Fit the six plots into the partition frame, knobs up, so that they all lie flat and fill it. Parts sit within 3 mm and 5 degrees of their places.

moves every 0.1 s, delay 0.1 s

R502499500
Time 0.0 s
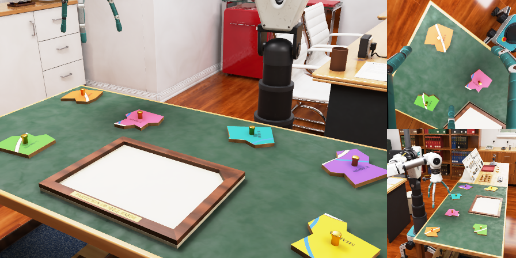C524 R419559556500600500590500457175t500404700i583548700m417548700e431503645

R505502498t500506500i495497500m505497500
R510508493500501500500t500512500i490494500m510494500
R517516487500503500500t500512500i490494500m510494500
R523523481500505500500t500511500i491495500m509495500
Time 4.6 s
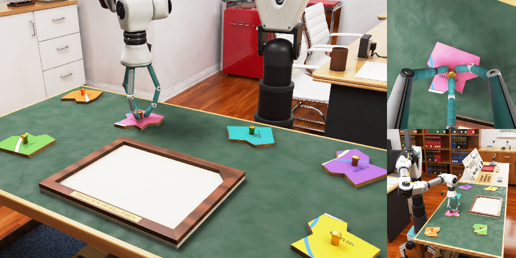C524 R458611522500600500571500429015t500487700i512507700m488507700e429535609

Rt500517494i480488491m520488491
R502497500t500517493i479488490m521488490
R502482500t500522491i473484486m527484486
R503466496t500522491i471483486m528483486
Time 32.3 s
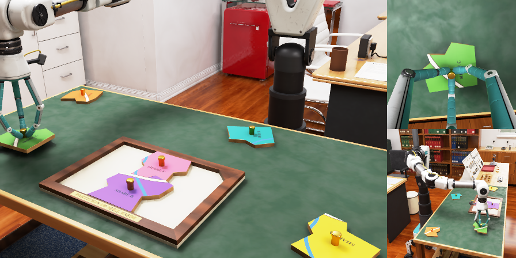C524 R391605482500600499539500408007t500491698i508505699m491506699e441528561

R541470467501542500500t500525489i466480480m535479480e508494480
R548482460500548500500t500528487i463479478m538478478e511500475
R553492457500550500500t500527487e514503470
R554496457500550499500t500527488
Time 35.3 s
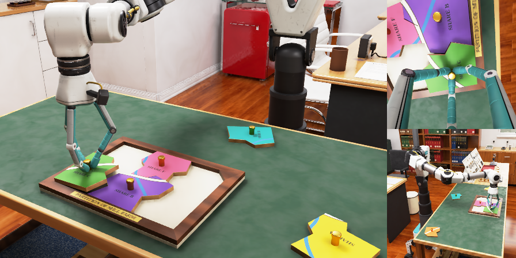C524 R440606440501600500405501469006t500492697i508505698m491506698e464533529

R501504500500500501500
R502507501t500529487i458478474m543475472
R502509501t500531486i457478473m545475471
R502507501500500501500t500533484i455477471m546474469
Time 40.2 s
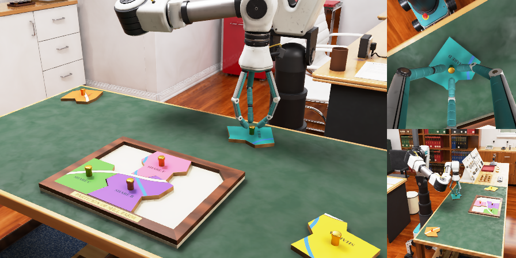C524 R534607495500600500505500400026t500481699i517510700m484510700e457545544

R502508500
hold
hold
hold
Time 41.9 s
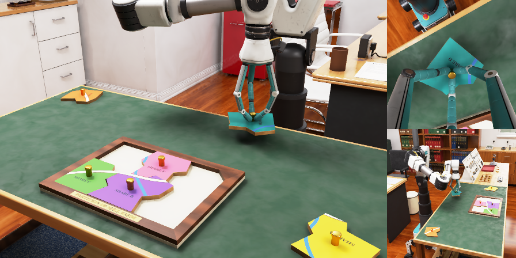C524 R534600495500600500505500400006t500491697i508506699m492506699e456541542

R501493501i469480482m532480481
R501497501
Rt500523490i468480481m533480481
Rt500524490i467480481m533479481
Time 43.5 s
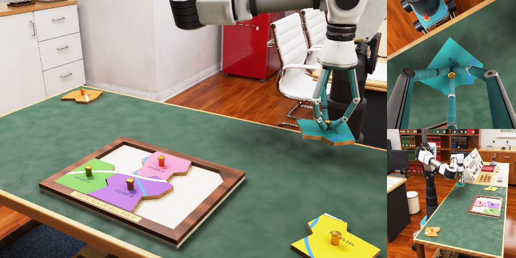C524 R577597471500600500506500400006t500491697i508505698m492505699e495536517

B500530500
Rt500528488i463477478m538477477 B500517500
Rt500529487i462476476m539476476
hold
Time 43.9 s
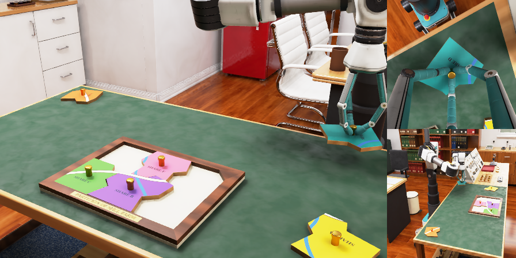C524 R587598465500600500505500400006t500490697i508505698m492505699e506536512

Rt500528488i462477477
Ri463477477m538477477
hold
hold
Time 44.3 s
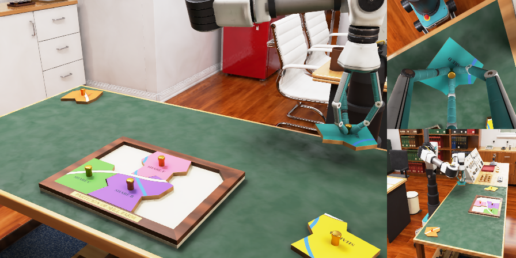C524 R585598467500600500505500400006t500490697i508505698m492505699e506536512

Rt500527488i464478478m537477477
hold
hold
Ri463477477
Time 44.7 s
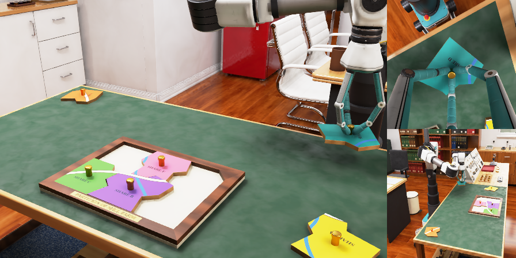C524 R586598466500600500505500400006t500490697i508505698m492505699e507536511

hold
hold
R486499493500504500500
R470498484500509500500m538477476
R451498474500521500500
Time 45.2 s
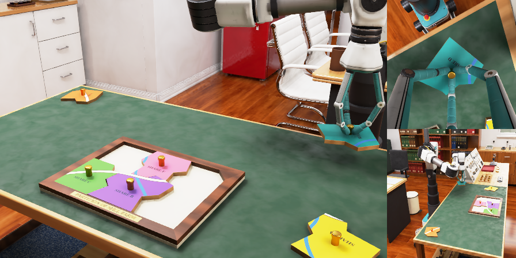C524 R585598466500600500505500400006t500490697i508505698m492505699e507535511

R439498469500532500500
R433498466500540500500
R430497464500544501500t500528488i462476476m538476476
R430497463499545501500
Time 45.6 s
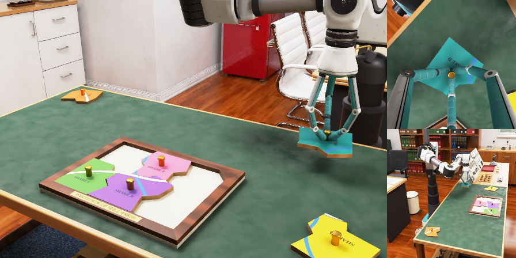C524 R567597457501600501476501403006t500490697i508505698m492505698e501534519

R429497463499546501500e491493512
R429497464499546501500e493493509
R429497464500546501500e496493503
R429497464500546501500i463477477e499494499
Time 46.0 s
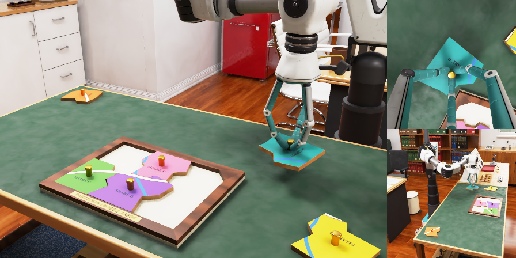C524 R544597444500600500432501427006t500490697i508505698m492505698e498532523

R430497464499546501500
R430497463499546501500
R430497464499546501500
R430497464499546501500
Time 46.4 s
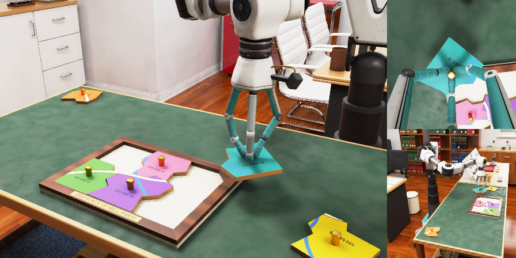C524 R521597432501600501405501470006t500490697i508505698m492505698e498530521

R430498464499545501500
R431502464499542501500e521489464
R435507466499537501500t500527488
R450518475500525502500
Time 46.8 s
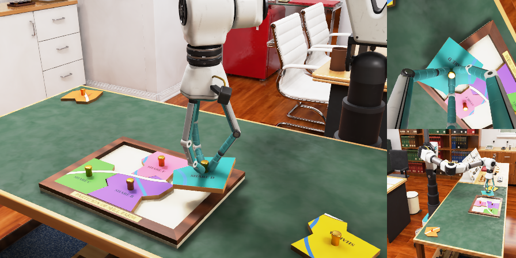C524 R499597420501600500402501519006t500490697i508505698m492505698e503528512

R468525484499514502500
R484522493
Rt500528488i462477476
hold
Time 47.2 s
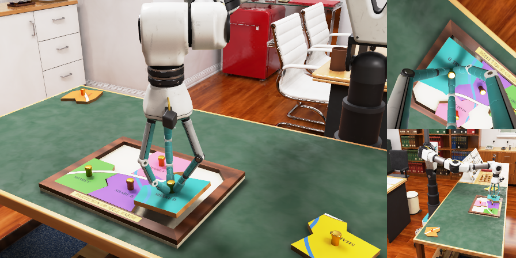C524 R485604413501600500409501541006t500490697i508505698m492505698e511527502

R502500501500500501500
hold
hold
R502498499503499502500
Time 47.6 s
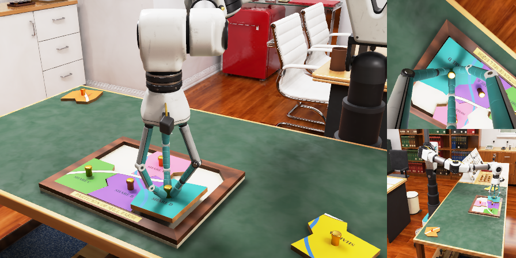C524 R484605413500600500409500541006t500490697i508505698m492505698e511528502

R502498497507499504500
R503500496508499505500
R504501497508500505500
R504501498505500504500
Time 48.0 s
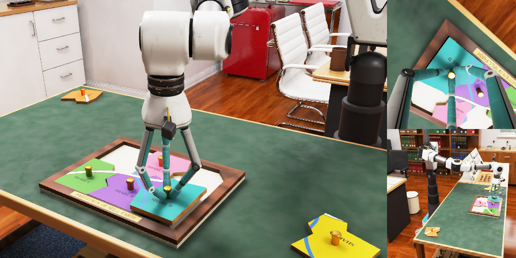C524 R484605413497600505409495540006t500490697i508505698m492505698e517526496

R503500498
R502502500498500500500
R501505502495500498500
R500508505493500496500
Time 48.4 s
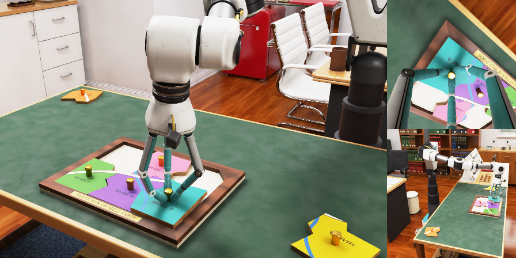C524 R485606412495599509409491540006t500490697i508505698m492505699e523525491

R499508507492500495500
R500508506494500496500i461476476m539475475
Rt500529487i460475475m540475474
Rt500531486i459475474m541474473
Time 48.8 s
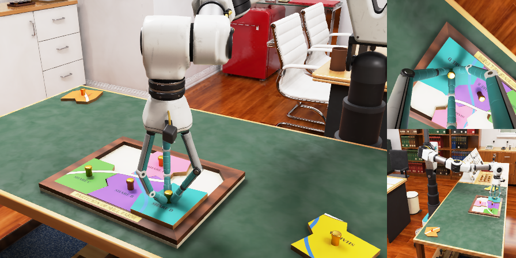C524 R484607412499600501408498540006t500490698i508504698m492505698e515528499

Rt500533484i457474471m543474471
Rt500535483i455473469m545473469
Rt500536483i454473469
R501505503t500538481i452472466m547471466
R501499503
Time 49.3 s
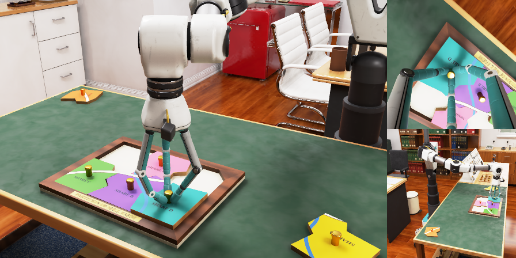C524 R484607412499600499409500540005t500490697i508504698m493504698e514529500

R501492503
R502491503
R502491502
hold
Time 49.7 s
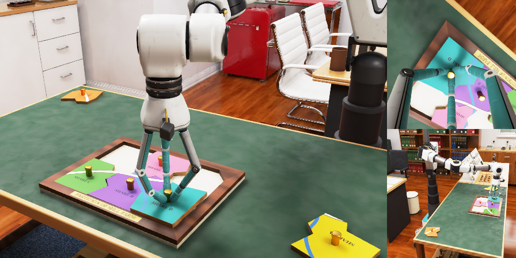C524 R484607412500600500409500541005t500490697i508504698m493504698e513528500

hold
hold
hold
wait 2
R503497502
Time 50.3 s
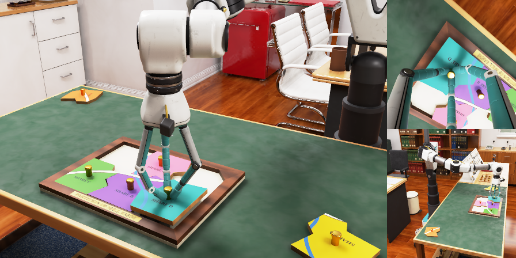C524 R484605412500600500409500540005t500490697i508504698m493504698e513528501

hold
hold
hold
hold
R502499501503500501500
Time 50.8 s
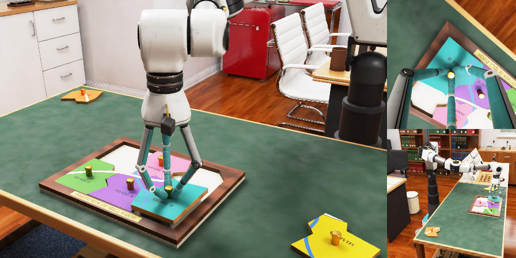C524 R484605413500600500409500540005t500490697i508504698m493504698e513528501

R502499502505499502500
R503500500507499503500
R503501500506499503500i452470466
R503501499504500503500
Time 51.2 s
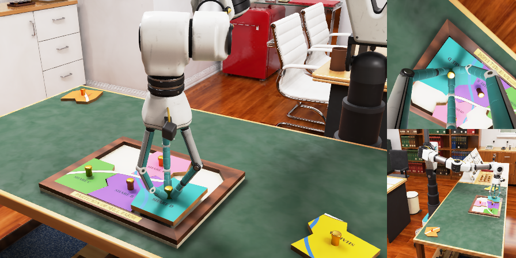C524 R484606413498600505408496540005t500490697i508504698m493504698e516527497

R502501498
R502502500499500500500
R502505502496500499500
R501507504494500498500
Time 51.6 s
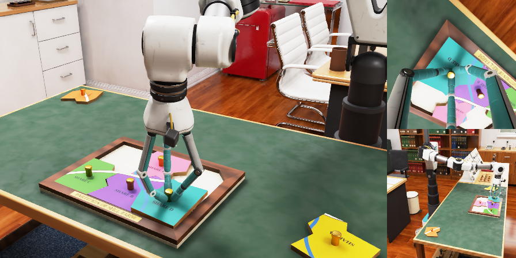C524 R484607412497600507408494540005t500490697i508504698m492504698e521526493

R500508505493500497500
hold
R501502503497500498500
hold
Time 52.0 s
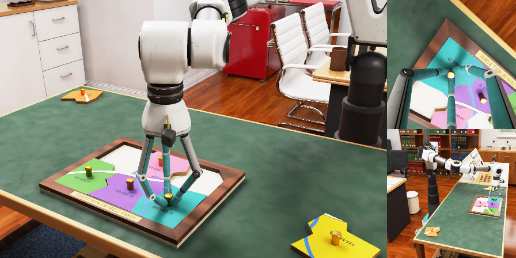C524 R484609413499600501408499540005t500490697i508504698m493504698e515529499

hold
hold
R502499501t500529488i462477477m537476477
R502500501t500510496i486492494m514491494
Rt500499500i500500501m500501500
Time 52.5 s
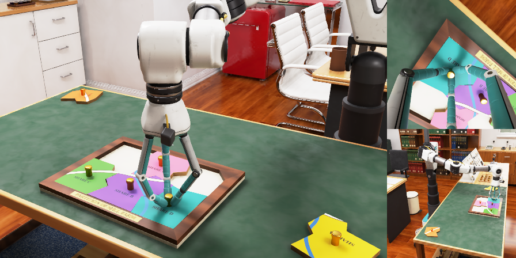C524 R484609413500600500408500540006t500489698i508504698m492504698e514530500

Rt500499500i501501500m499501500
Rt500499500i501501500m499501500
R502497501t500498499i501501499m499500499
R503480501t500495500i505503500m495503500e496490503
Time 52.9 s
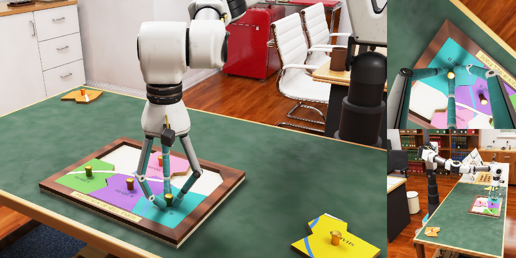C524 R484610413500600500408500540011t500487698i510506698m490506698e514530500

R507463500t500493501i507504500m493504500e492483504
R526456493499498500500t500496502i506503501m494503501e493482500
R547462486500496500500
R567476478500495500500t500500501
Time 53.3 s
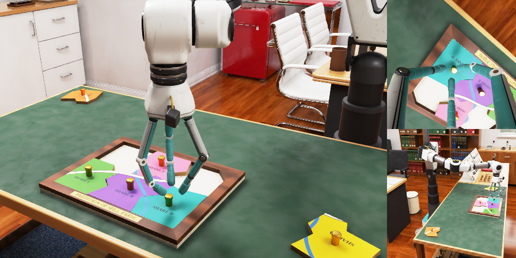C524 R488600411500600500408500539026t500480699i517509699m483509699e511526502

R577487474500495500500
R581494472500494500500
R583497472500494500500e532503472
R583498472500494500500e536500470
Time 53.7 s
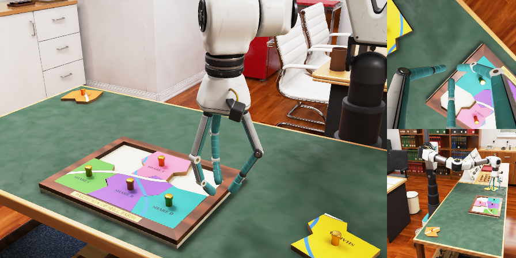C524 R511596403500600500406500533026t500480700i517510699m483510699e516526497

R583499472500494500500e539497470
R583502473500494500500
R580507473500494500500
R570514477
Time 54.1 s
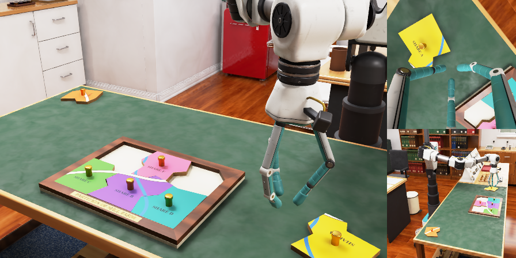C524 R537596394500600500404500527026t500480700i517510699m483510699e528526487

R557520481500497500500
R537516489
hold
hold
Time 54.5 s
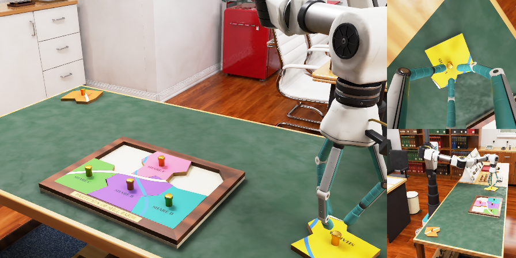C524 R555602388500600501403499524026t500480700i517510699m483509699e543528480

hold
hold
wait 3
R501500500
hold
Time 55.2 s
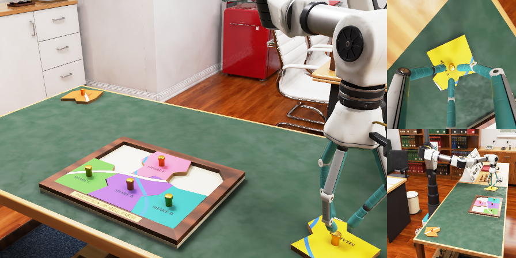C524 R555602388500600500403500524026t500480700i517510699m483509699e543528480

hold
hold
hold
R502508501
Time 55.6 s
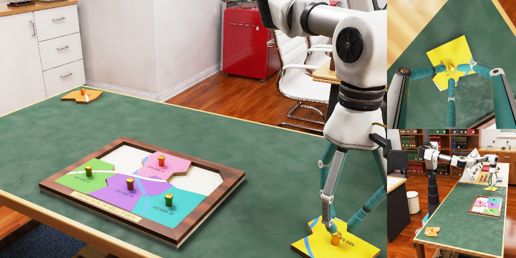C524 R555603388500600500403500524026t500480700i517510699m483509699e544528480

R503516500
R503522500
R502521500
R501514501
